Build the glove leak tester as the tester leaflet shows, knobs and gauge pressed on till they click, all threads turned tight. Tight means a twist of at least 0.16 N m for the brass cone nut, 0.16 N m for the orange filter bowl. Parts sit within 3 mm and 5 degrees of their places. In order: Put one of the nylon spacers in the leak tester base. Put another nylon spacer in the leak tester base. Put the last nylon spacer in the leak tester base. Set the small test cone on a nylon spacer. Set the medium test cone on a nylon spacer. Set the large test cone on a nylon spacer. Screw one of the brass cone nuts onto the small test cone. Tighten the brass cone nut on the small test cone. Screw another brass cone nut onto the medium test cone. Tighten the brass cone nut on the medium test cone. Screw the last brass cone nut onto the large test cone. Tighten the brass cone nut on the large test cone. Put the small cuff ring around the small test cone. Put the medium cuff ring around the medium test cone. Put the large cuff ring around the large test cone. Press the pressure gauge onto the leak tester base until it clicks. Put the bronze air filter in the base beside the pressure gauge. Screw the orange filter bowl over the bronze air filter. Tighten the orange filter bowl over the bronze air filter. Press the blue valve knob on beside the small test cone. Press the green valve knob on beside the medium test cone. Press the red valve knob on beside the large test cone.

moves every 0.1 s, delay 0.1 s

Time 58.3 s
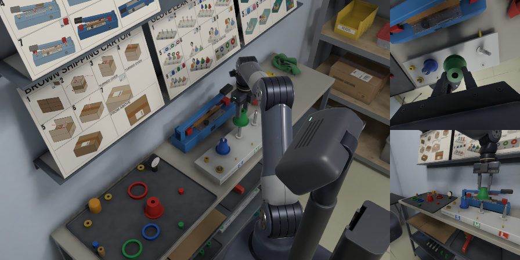C545 R550771543500600500568500574036e560681466

hold
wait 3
R501505500
R501510499
R501513499
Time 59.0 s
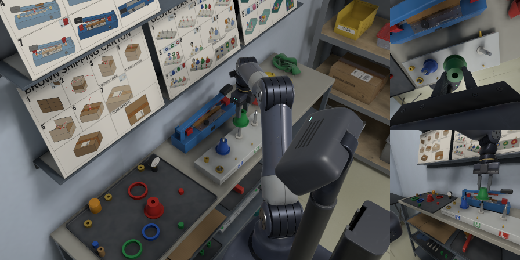C545 R550773543500600500568500574036e560681466

R500514499
R500515499
R500515499
R501517499
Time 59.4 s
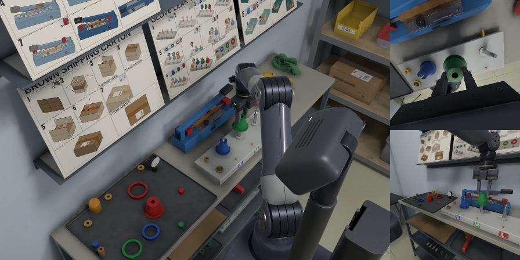C545 R550778543500600500568500574036e560683468

R501520499
R500521499
R500520499
R500516499
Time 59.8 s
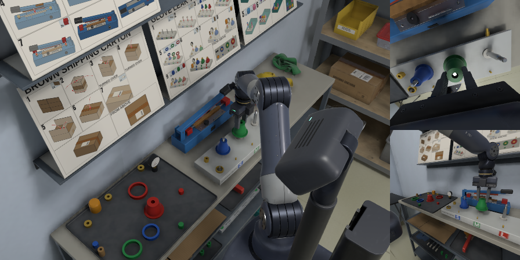C545 R550788543500600500568500574036e560685471

R500510499
hold
R500501499
hold
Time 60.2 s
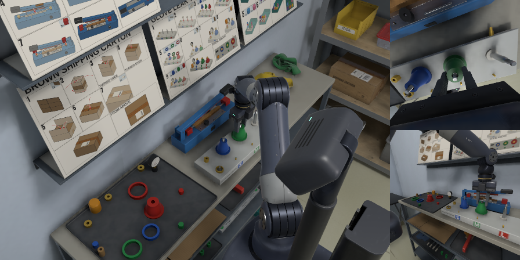C545 R550792543500600500568500574036e559687473

hold
R501499499500500500513
hold
hold
hold
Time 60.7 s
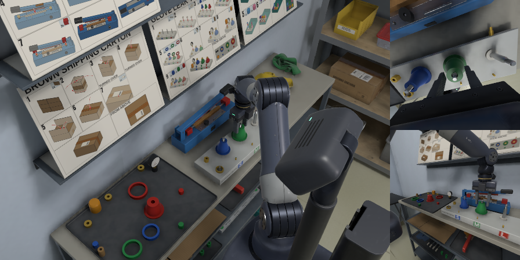C545 R550792543500600500568500574048e559687473

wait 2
R499491499
R497482497
R491473490
R484466483500499500500
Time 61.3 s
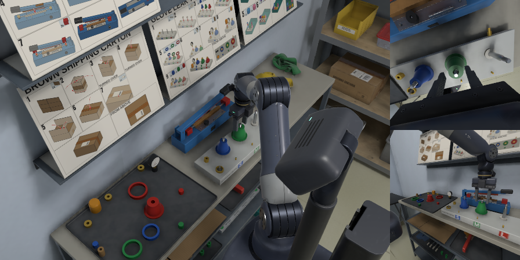C545 R549787542500600500568500573049e559686471

R479462478500498500500
R477463476500498500509
R472470471
R468479467499498500500
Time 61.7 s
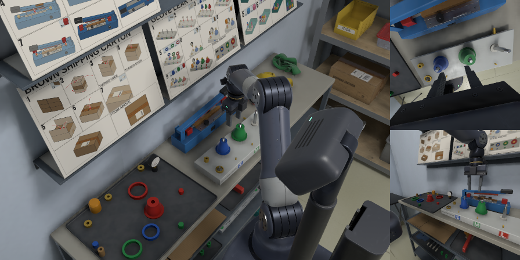C545 R540772533500600501566499575053e557677460

R466491465
R466502465500498501500
R466509465500498501500
R466512465500498500500
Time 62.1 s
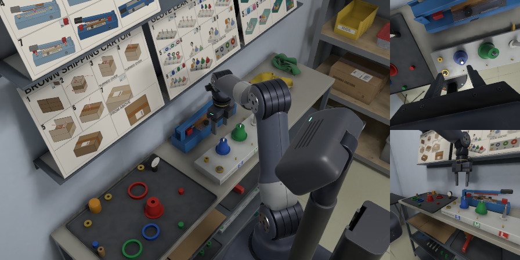C545 R525770517500600500564500577058e553671449

R465513465500497500500
R466513465
R466513464499498501500
R466512464499498501500
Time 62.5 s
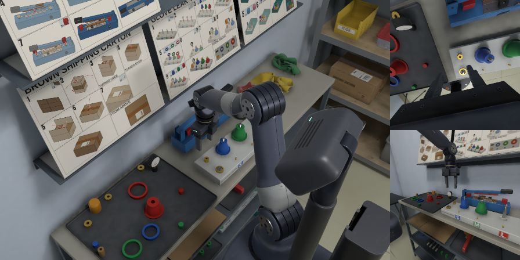C545 R510776502500600501561499579058e547670443

R466512465500498500500
R466513466500498500500
R466513466500497501500
R467513465
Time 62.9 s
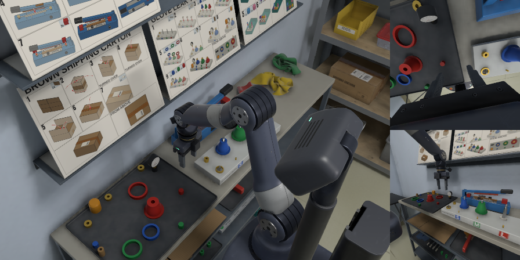C545 R496781488501600500559499581058e541670439

R467513465499498500500
R466513466499498500500
R465513465500498501500
R466513465500498501500
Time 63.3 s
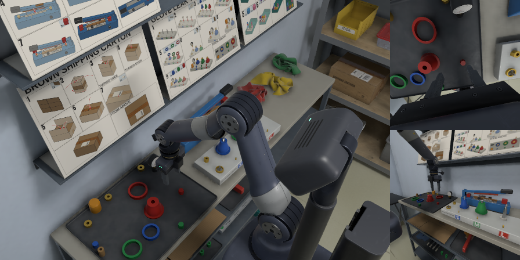C545 R479787471501600500556500583058e532672435

R470511469500498501500
R473510473500498500500
R481507480499498500500
R488504487
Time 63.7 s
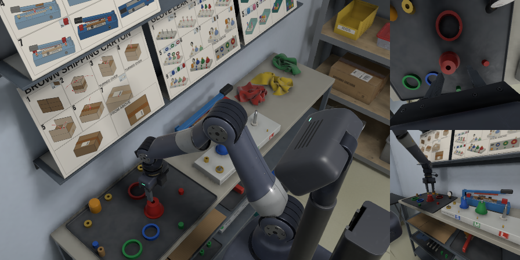C545 R468792459501600501554499584058e523676431

R495501494
R499500498500500501500
hold
hold
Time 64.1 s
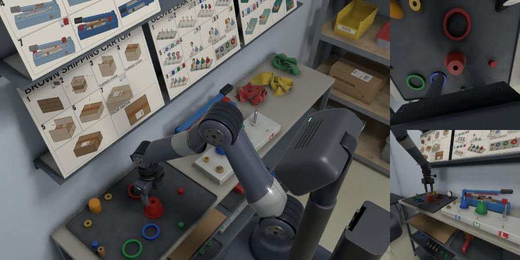C545 R464793455500600500553500585058e520677430

hold
hold
R502499501
R503499502
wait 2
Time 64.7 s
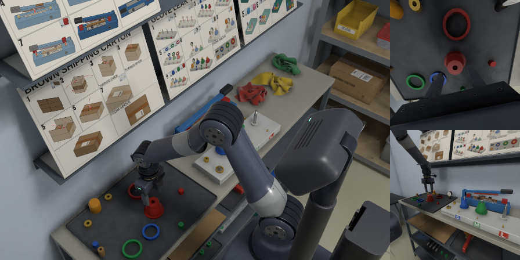C545 R464793455500600500553500585058e521677430

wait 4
R501506500
R501513500
R501517500
R501518499
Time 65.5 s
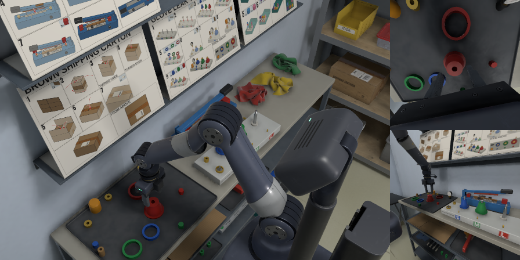C545 R465795456500600500553500585058e519678431

R501516499
R501512500
hold
R501501500
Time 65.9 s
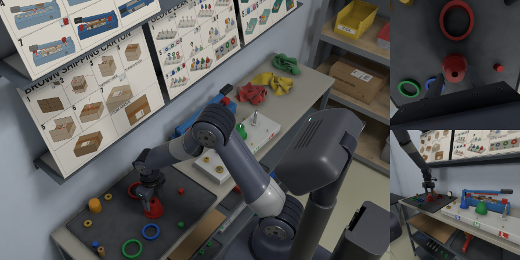C545 R464803455500600500553500585058e515681433

R501499500500500500475
hold
hold
hold
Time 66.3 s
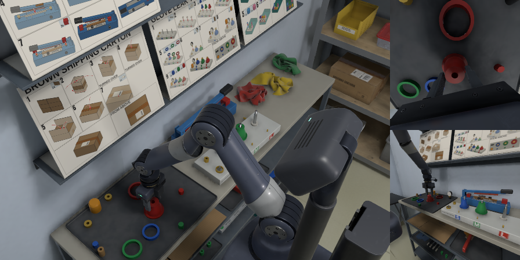C545 R464803455500600500553500585045e515681433

hold
hold
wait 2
R505494503
R511488508
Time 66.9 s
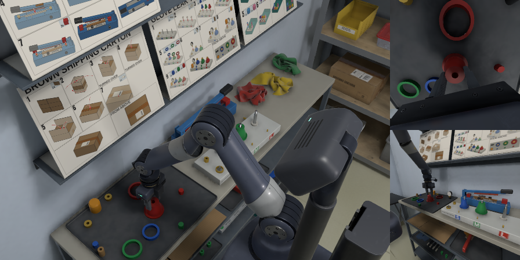C545 R464803456500600500553500585042e515681433

R522484517500501500500
R531482525
R537481529500501500500
R540481531500502500500
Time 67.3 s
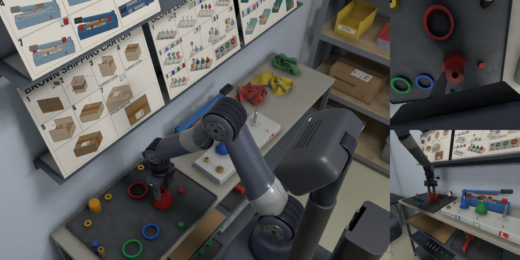C545 R473798462500600500554500584042e523677434

R541481532
R541481532500501500500
R541481532501502500500
R541480533
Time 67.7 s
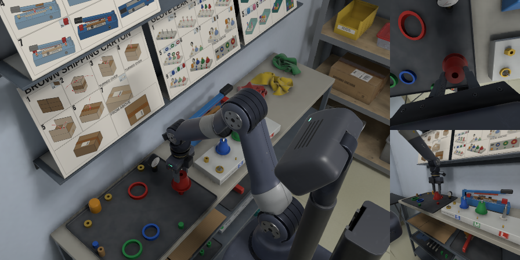C545 R492789478499600499556501583042e535672437

R539481532500501499500
R539481532500501499500
R540481532500502499500
R540481532
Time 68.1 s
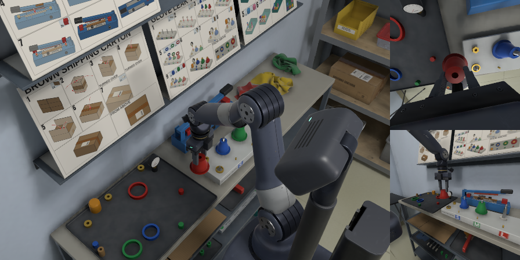C545 R509780492500600500557501582042e546669439

R540481533501501500500
R539481533501501500500
R539482532500502500500
R539484533
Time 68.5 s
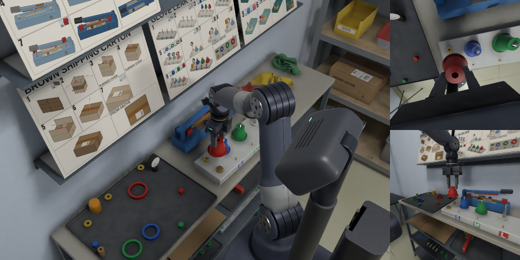C545 R527772507500600500559500581042e553668441

R538487536500501499500
R537490539501502499500
R535494542
R533498543500501500500
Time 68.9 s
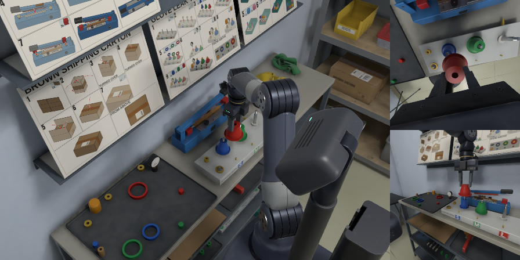C545 R541768521500600500561500579042e558670448

R531502544500502500500
R529504545
R529505545501502500500
R529505545
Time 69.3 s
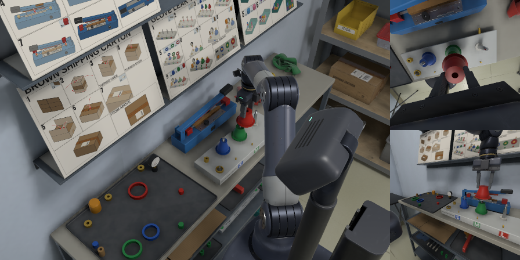C545 R556768543500600499563501578042e562678463

R527504542501501500500
R523504536501501499500
R517502526500501499500
R511501517500501500500
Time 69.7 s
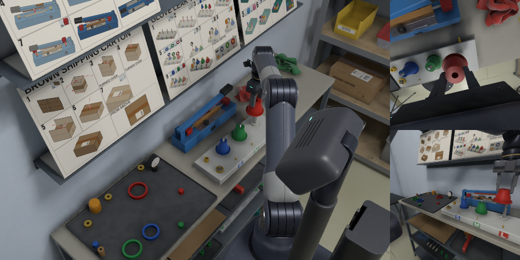C545 R567770560500600500564500577042e567691477

R505500508
hold
hold
hold
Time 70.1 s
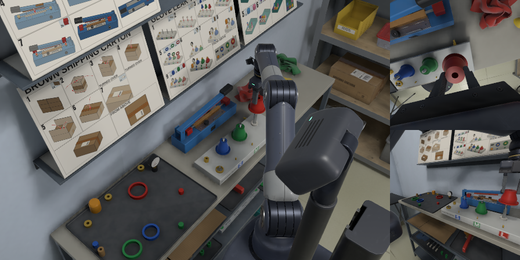C545 R569771564500600500565500576042e568696481

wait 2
R499498498
hold
R499499498
hold
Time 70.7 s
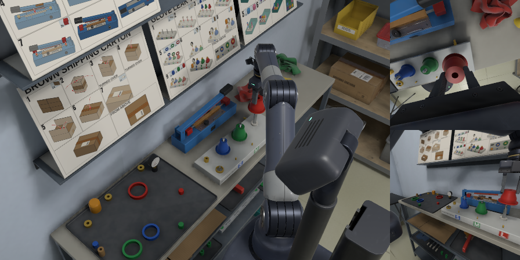C545 R569771564500600500565500576042e568696481

hold
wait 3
R501505499
R501512498
R501516498
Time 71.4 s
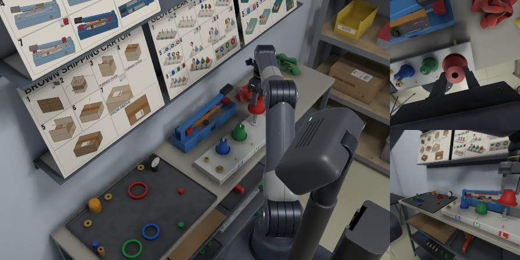C545 R569773563500600500565500576042e568696481

R500516498
R500518499
R500519499
R500524498
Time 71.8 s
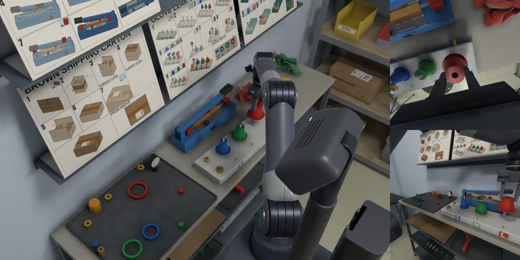C545 R569781563500600500565500576042e568697482

R500526499
R500521499
R500513499
R500506498
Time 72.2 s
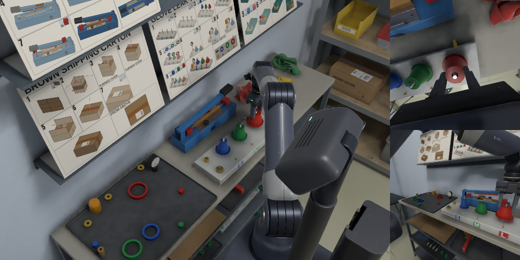C545 R569791563500600500565500576042e568701485

hold
hold
R500499499500500500514
hold
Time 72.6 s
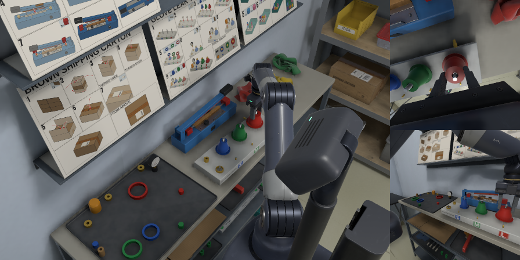C545 R569792563500600500565500576042e568701485

hold
hold
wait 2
R499490498
R498480495500499500500
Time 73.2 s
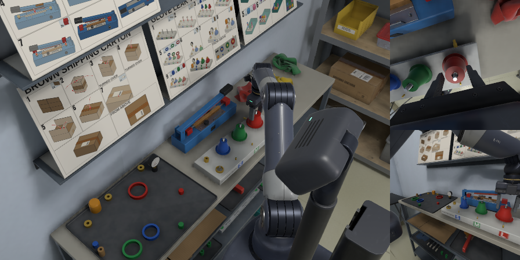C545 R569792563500600500565500576056e568701485

R492471485500497500500
R486467476500494500500
R482463471500493500500
R481461468500493500500
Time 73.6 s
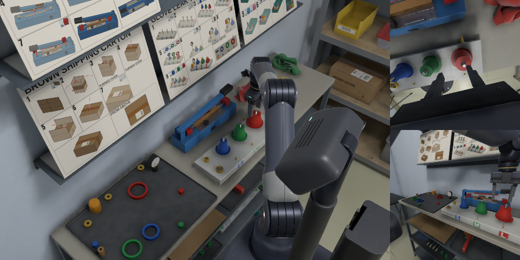C545 R564779556500600500560500580056e567693479

R480462467500492500500
R479464466500491500485
R474471463499491500500
R470479460499490500500
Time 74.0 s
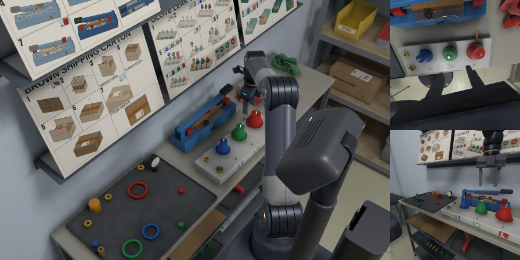C545 R557765544500600501551499586054e563679463

R468492460499489500500
R466502460499489500500
R465510460500489500500
R466513461500489501500
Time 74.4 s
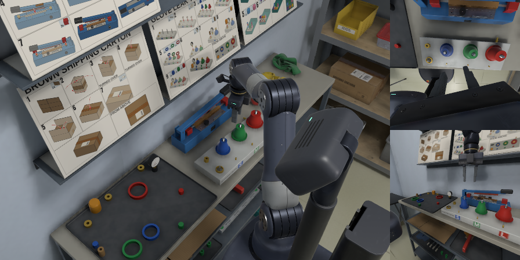C545 R541761524501600500535500594041e559671449

R465515461499489501500
R465515462499489500500
R465515461500489500500
R466514462500490501500
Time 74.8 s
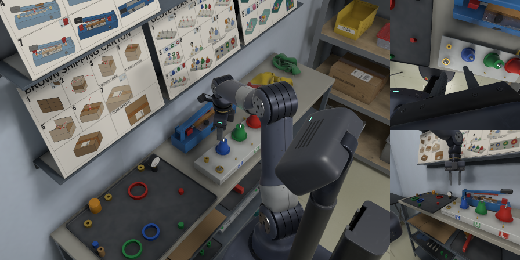C545 R527767509501600500520500598041e555667441

R466515462500489501500
R466515462500489500500
R466515462499489500500
R465515461499489501500
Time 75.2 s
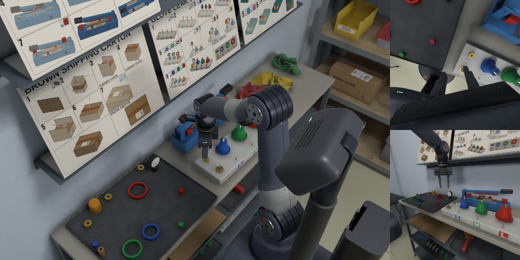C545 R510775490501600501502499600041e550666435

R465515462500489501500
R466514463500489500500
R466515461499489500500
R466515462499489501500
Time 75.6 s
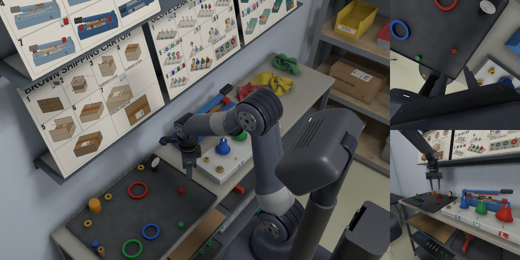C545 R495781473501600501485499599041e543667432

R466515463499489501500
R466515463500490501500
R465515462500490501500
R465515462499489500500
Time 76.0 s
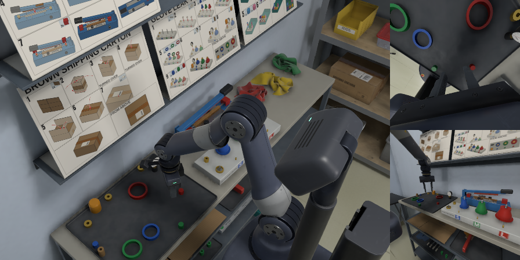C545 R480788456500600501469499595041e534669428

R464515464499489500500
R462515467500489501500
R459514472500490501500
R455514478499490501500
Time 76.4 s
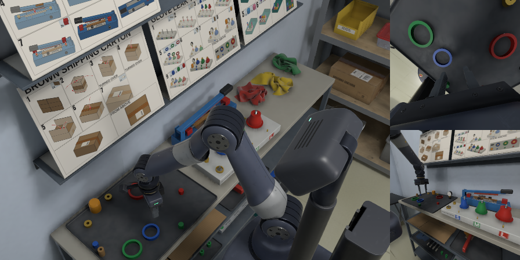C545 R464795440501600501454500589041e521675424

R451513487499491501500
R450512496500492501500
R448511502500493500500
R448510505500494500500
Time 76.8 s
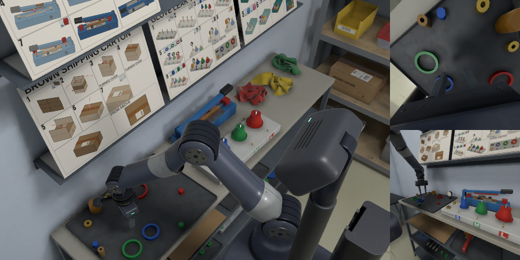C545 R442801435500600500442500582041e506686422

R448509507500494501500
R448509507500494501500
R451509506499494501500
R458508505500495501500
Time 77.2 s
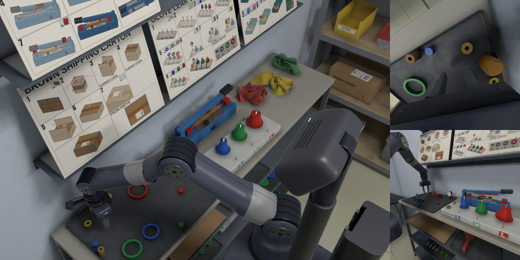C545 R421805437501600500436500577041e492703423

R469505504500496501500
R480503503500497501500
R491501502
hold
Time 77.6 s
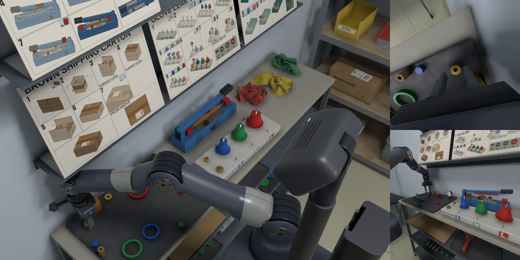C545 R406808439501600500431500572041e484719424

hold
hold
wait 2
R502498502
hold
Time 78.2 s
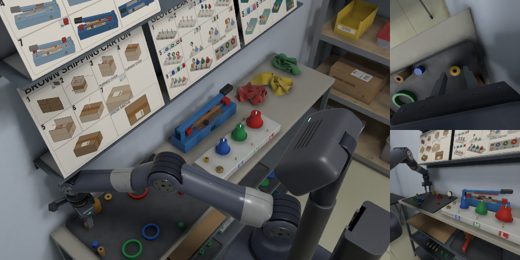C545 R406808439500600500431500573041e484719424

hold
hold
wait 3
R502505499
R502510499
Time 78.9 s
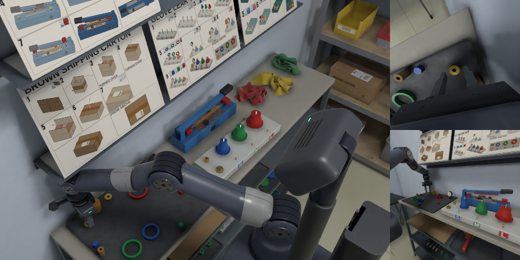C545 R406808439500600500431500573041e484719425

R502512499
R501510500
R501506500
hold
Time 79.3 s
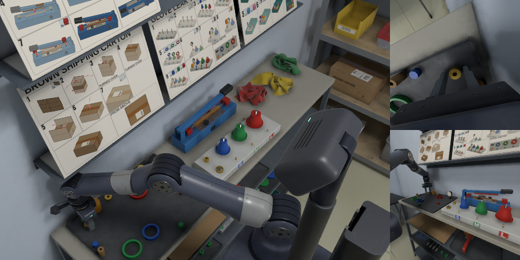C545 R406813439500600500431500573041e483721425

hold
R502498500500499500475
hold
R501499500
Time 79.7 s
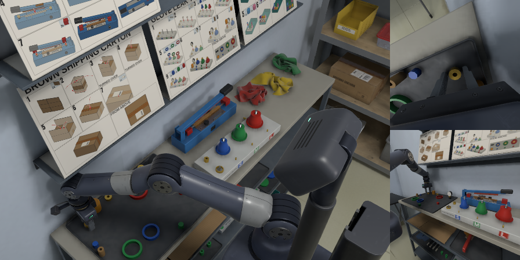C545 R406813439500600500431500572034e483722425

hold
hold
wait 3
R506495501
R513490502500499500500
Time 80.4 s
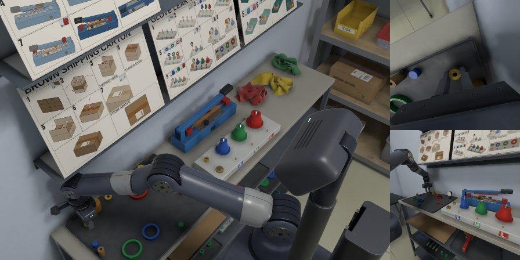C545 R406813439500600500431500572026e483722425

R528487505500496501500
R541489508500494500500
R549489511500493500500
R551489514500492500500
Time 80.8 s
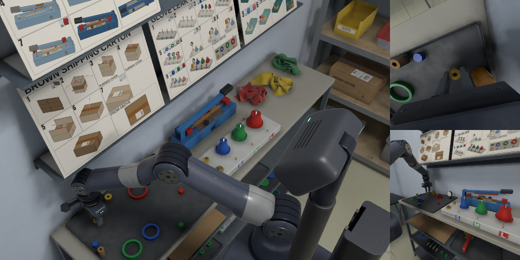C545 R417809441500600500427500568026e489708426

R551488517500492499500
R550487522500492499500
R546487527500491500500
R544487530500491500500
